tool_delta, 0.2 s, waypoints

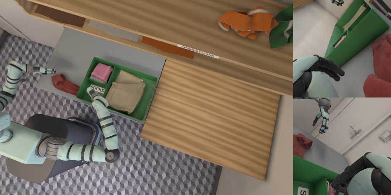R -365 1100 273, -19 95 25, -57 -31 76, 0, tips 10 36 102, 18 41 105, 3 42 105. L -702 1169 428, 21 97 13, -97 22 -7, 62, tips 13 -2 104, 17 -76 105, 3 -76 105. Base. Camera 2073, 0 98 21, 100 0 0

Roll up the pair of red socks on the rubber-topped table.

Rt499502500i500498500m500498499 L498502502502501516501t500500500i500500500m500500500 B500500500
